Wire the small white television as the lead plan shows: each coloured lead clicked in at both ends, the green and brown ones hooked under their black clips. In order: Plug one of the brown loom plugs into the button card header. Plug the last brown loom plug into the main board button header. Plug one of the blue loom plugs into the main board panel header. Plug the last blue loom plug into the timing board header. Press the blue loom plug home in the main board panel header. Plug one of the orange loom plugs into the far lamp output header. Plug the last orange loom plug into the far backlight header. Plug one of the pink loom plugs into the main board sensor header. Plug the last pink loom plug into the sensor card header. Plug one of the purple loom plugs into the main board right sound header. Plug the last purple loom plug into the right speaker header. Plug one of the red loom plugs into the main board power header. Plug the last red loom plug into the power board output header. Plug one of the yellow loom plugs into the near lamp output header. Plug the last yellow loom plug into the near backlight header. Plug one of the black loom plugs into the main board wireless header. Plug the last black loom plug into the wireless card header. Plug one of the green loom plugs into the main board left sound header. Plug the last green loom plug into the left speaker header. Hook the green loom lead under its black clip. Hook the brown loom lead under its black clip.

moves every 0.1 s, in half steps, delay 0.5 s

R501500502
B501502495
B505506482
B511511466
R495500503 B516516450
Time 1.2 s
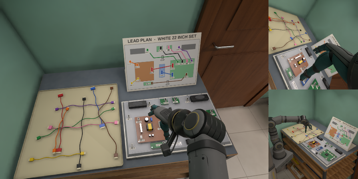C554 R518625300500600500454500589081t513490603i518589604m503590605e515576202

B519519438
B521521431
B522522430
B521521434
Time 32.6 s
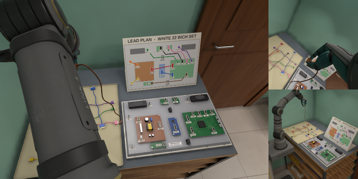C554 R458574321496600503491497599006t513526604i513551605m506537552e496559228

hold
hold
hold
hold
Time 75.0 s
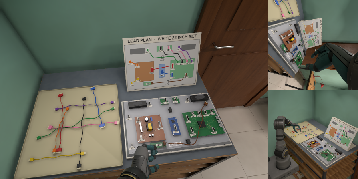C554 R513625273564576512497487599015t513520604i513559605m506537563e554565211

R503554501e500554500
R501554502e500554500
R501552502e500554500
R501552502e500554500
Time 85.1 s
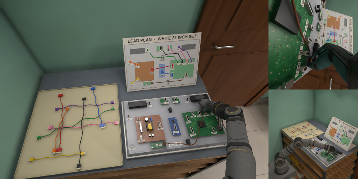C554 R592681352538579548422499563006t513526604i513552605m506537557e563621248

R500460500
R500460500
R500472500
hold
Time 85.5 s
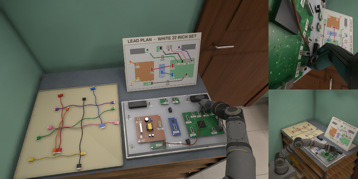C554 R592681352538579548422499563007t513525604i513552605m506537556e563621248

hold
hold
hold
hold
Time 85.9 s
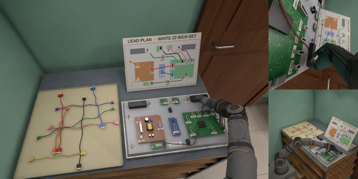C554 R592676352538579548422499563007t513525604i513552605m506537555e562620247

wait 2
R497488495494506513500t501508498i502492497
R493476488487512524500t501510498i502490497m500500499
R493472481481516535500m500500498
R496476474479516539500t501511497
R501484471479518539500i501490497
R504490469479518539500t501510497m500501499
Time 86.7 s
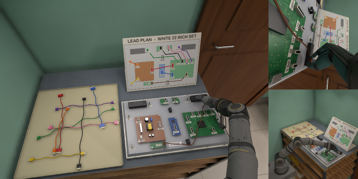C554 R592674352538579548422499563007t513525604i513552605m506537555e562620247

R506494468479518539500
R508494467479518539500
R508494467478518537500
R510494466478518537500
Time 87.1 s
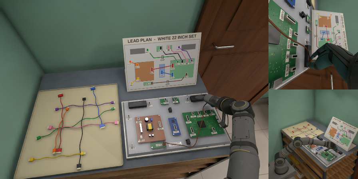C554 R591670349526589537429492570006t513526604i514552605m506537554e562620247

R508494467479516539500
R508496467479516539500
R508496467479518539500
R507496465479518539500
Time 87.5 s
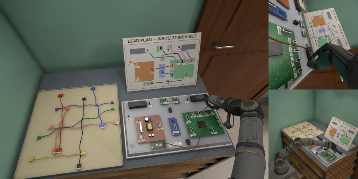C554 R591669344511596526438486577006t513526604i513552605m506538553e564621247

R507496465479518539500
R507496465479518539500
R508496467478518537500
R510498466478518537500
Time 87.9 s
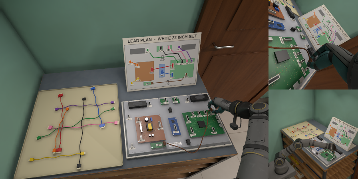C554 R591669337489599513451483585006t513526604i513552605m506538553e568622246

R508498467479516539500
R507498465479516539500
R507498465479516539500
R509498464479518539500e509500495
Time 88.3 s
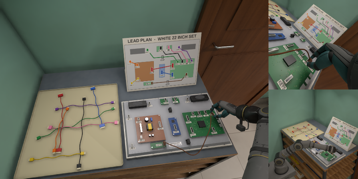C554 R592668331468595504464484592006t513526604i513552605m506538553e571623245

R507500465478518537500e509500495
R506504468480518536500
R505514474485512528500
R504524483490508518500
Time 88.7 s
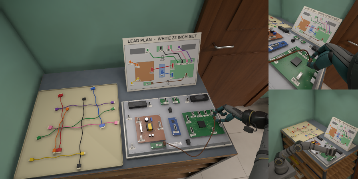C554 R592667326451587498475488596006t513526604i513552605m506538553e573623244

R502530492
R501530497
R499522498
hold
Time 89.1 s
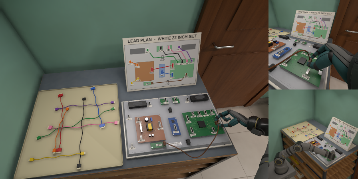C554 R593667320433574495487495599006t513526604i513552605m506538553e575623243

hold
hold
hold
hold
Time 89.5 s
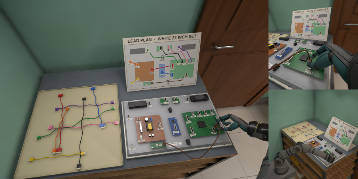C554 R593672318427568494491499600006t513526604i513552605m506538553e576624243

hold
hold
R500502500503500501500
hold
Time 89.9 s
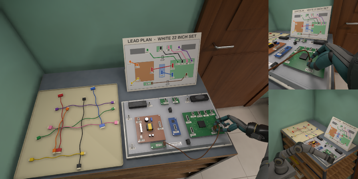C554 R593673318427568494491499600006t513526604i513552605m506538553e576624243

R501506502504500502500
R499506503
R498508501
R498506501
R500506500502498499500
R500506500503498501500t501511497i502488496
Rt501513496i502486495
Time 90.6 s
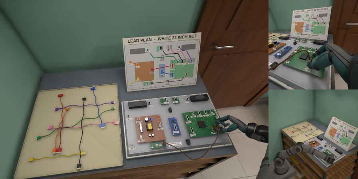C554 R593673318427568495491497600006t513526604i513552605m506538553e576624243

Rt501515495i503484494
Rt501517494i503482493
Rt501520493i503480492
Rt502522491i503478490
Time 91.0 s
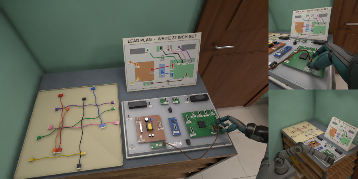C554 R593674318426568495490496599006t513526604i513552605m506538553e577625243

hold
Rt502523490i504477489
R500504500502498499500i504476489
R500506500
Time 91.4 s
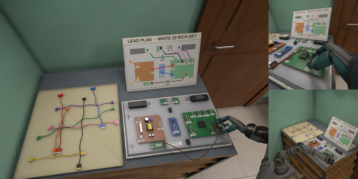C554 R593674318426567496490495599006t513526604i514551605m506538553e577625243

R499508498504498500500t502523491
R499510498
R499508498503498501500
hold
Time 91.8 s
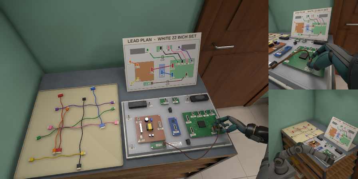C554 R593674318426567496490495599005t513527604i513551605m506538553e577625243

hold
hold
hold
hold
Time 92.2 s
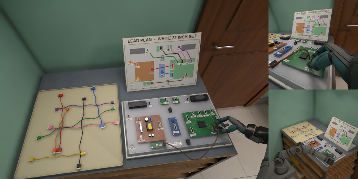C554 R593675318426567497489492599005t514527604i513551605m506538553e578625243

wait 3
R500510500500500500500
R500512500502498499500
hold
hold
Rt500523491
R497508499
hold
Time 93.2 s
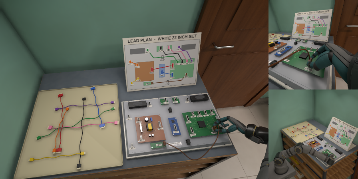C554 R593675318426567497488492599005t514527604i513551605m506538553e578626243

hold
hold
hold
Rt499523490i505476488
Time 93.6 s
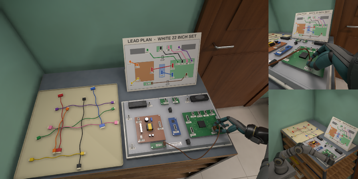C554 R593675318426567497487491599005t515527604i513551605m506538553e578626243

hold
hold
Rt500527488i506472486
R498506501t500530485i506470483
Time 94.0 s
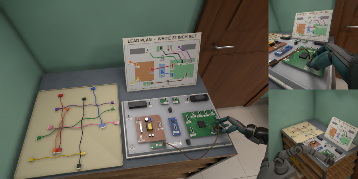C554 R593675317426567497487491599005t514527604i513551605m506538553e578626243

R500510500500500500500t501531485i507469482
R499514498503498501500
R499518498507496500500i506469482
R497520499507494500500
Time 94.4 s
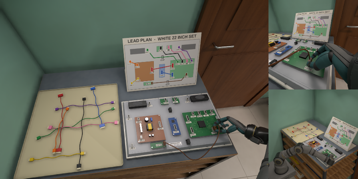C554 R593675317426567497487491599005t514527604i513551605m506538553e578626243

hold
hold
hold
R500504500500500500500
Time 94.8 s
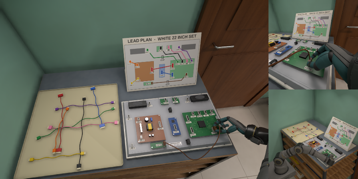C554 R593675317426567497487489599005t513527604i513551605m506538553e578626243

R500498500
hold
R500498500
hold
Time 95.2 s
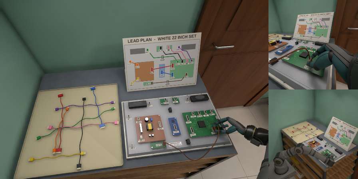C554 R593676317426567498485486598005t514527604i514551605m506538553e579627243

hold
Rt500524490i504475488
Rt500509497i501491497
Rt500499500i500501500
Rt500499500i500501500
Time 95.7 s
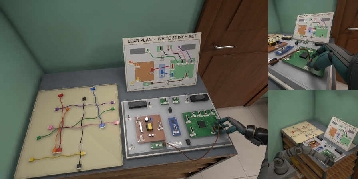C554 R593676317426567498485486598005t513527604i513551605m506538553e579626243

Rt500498500i500501500
Rt500498500i500501500
Rt500494500i500504500m500500501
Ri500505499m500499504
Rt500497501i500504500m499500505
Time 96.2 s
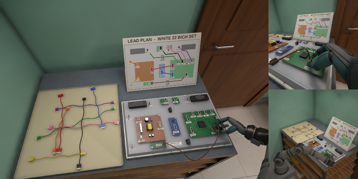C554 R593676317426567498485486598006t513526604i513552605m506538553e579626243

Rt500499500m499500505
Rm500500505
Rm500500502
Rm500500502
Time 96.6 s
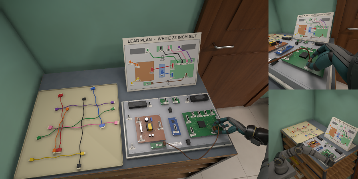C554 R593676317426567498485486598012t513522604i513556605m506538553e579626243

Ri499499500
hold
Rm500500501
hold
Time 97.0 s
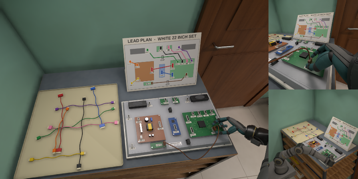C554 R593676317426567498485486598016t513520604i513559605m505538559e579626243

R503496501
R509488499m500499501
R516478499
R522466501
R524452501
R524438501
R526428500
R527424502
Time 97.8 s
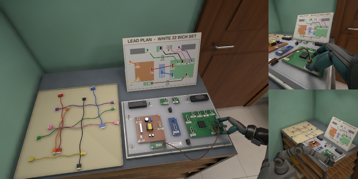C554 R594675317426567498485486598015t513520604i512559605m505537562e579626243

R522436501
R513460502
hold
hold
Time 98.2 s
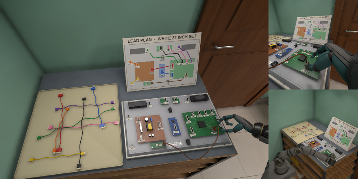C554 R597668317426567498485486598015t513520604i512558605m505536562e581627242

hold
R500500500
hold
hold
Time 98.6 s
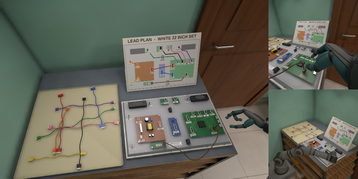C554 R601657317426567498485486598015t513520604i512558605m505536562e583629242

hold
hold
R500486500
R500476500
R500476500
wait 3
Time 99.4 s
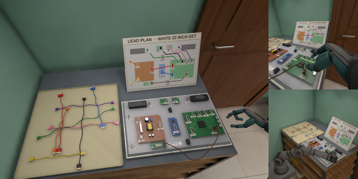C554 R601657317426567498485486598015t513520604i512558605m505536562e583629242

hold
R500496500
R500484500e498486504
R500466500e498468504
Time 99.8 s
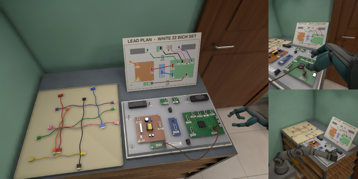C554 R601654317426567498485486598015t513520604i512558605m505536562e583629242

R498446501e499452503
R498434501e502448499
R498438501e502448499
R500444500e500450500
R500450500e500450500
R500450500e500450500
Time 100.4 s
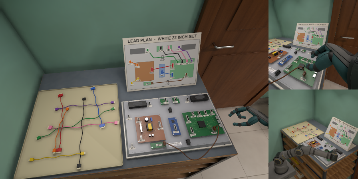C554 R602650317426567498485486598015t513520604i512558605m505536562e583625242

R500458500e500450500
R500472500e498458501
hold
hold
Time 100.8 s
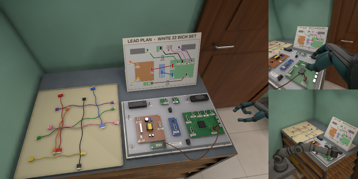C554 R601640317426567498485486598015t513520604i512558605m505536562e583617242

hold
hold
B501502500
B506510500
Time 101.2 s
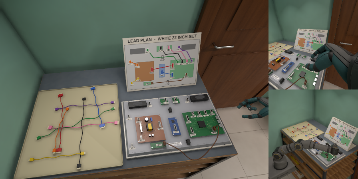C554 R602634317426567498485486598015t513520604i512558605m505536562e583611242

B514522500
B521534500
B527543500
B531549500
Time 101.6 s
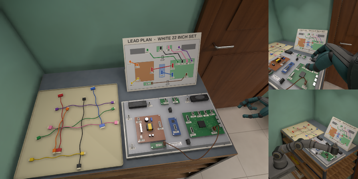C554 R601634317426567498485486598015t513520604i512558605m505536562e583610242

B533552500
B532551500
B528545500
B522536500
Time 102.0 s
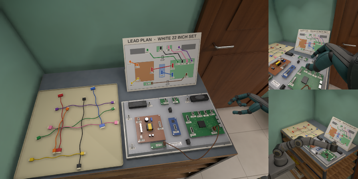C554 R588634324426567498485486598015t513520604i512558605m505536562e569609248

B515524500
B507512500
hold
hold
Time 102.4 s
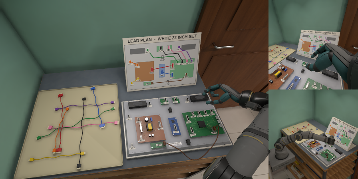C554 R568634333426567498485486598015t513520604i512558605m505536562e553610257

hold
hold
hold
hold
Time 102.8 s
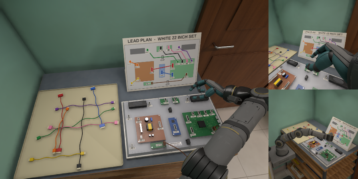C554 R559634338426567498485486598015t513520604i512558605m505536562e541610262

hold
R471508511510492494500t499495500i500505500
R444518520521484485500
R421524528530478479500
R415526529533476477500t500498500
R412526528533476477500
R412528528533476477500
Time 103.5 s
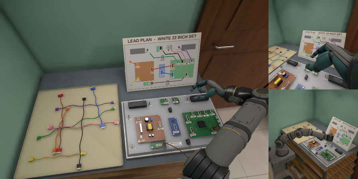C554 R559634338426567498485486598015t513520604i512558605m505536562e541610262

R412528528535474476500
R415528529535474476500
R415526529534474475500
R415528529532476476500
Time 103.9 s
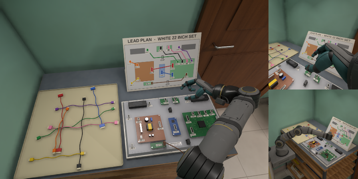C554 R549637341433574501473475593022t512515604i512563605m505536562e535604263

R412528528533476477500
R412528528533476477500
R414528527533476477500
R414528527533476477500
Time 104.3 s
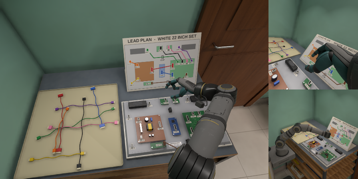C554 R534643347444583508454461580022t513515604i512563605m505536562e528600263

R414528527533476477500
R415528529533476477500
R414528527533476477500
R410530529533474477500
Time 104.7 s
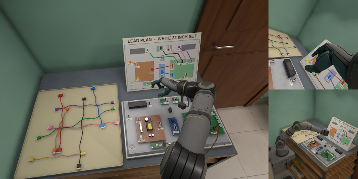C554 R519648353454587517438455564022t513515604i512563605m505536562e523598264

R406532530535474476500
R402534532535476476500e463514523
R399536534535476476500
R396536533533476477500
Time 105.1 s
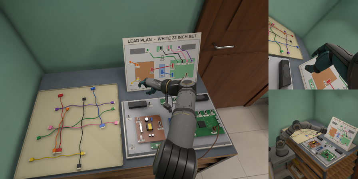C554 R507652357462589526426454549022t513515604i512563605m505536562e520598265

R396536533533476477500
R396536533533476477500
R399536534533476477500
R399538534534476479500
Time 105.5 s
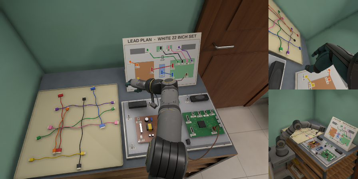C554 R492658363469587538414457528022t513515604i512563605m505536562e515600269

R399538534534476479500
R397538535536476478500
R396536533535476476500
R398536532535476476500
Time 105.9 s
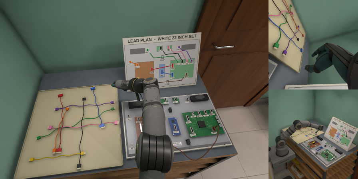C554 R473664370475582552406467506022t513515604i512563605m505536562e507606275

R404538531533476477500
R415540529531478481500
R438544522522484486500
R463546513
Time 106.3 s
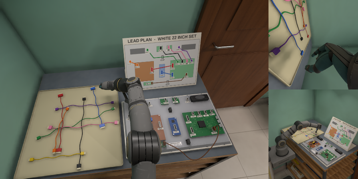C554 R459670375477575562403479489022t513515604i512563605m505536562e502612279

R485534507
hold
hold
R502500499
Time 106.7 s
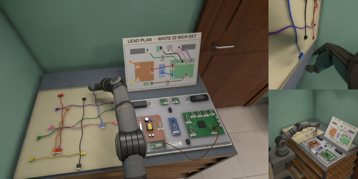C554 R442676381477566572404495473022t513515604i512563605m505536562e494623283

R502500499
hold
hold
hold
